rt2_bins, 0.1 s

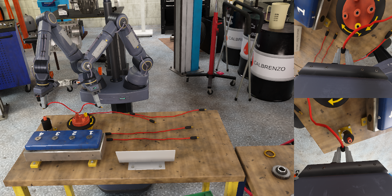R 411 -343 165, 8 -13 -99, 97 -23 11, 13. L 412 -43 160, 15 21 -97, -85 -47 -23, 13. Base. Camera 1620 276 865, -87 -3 -49, -1 100 -5

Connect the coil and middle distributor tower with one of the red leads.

0 131 127 129 141 125 125 255 131 116 130 118 121 135 255 128 128 128
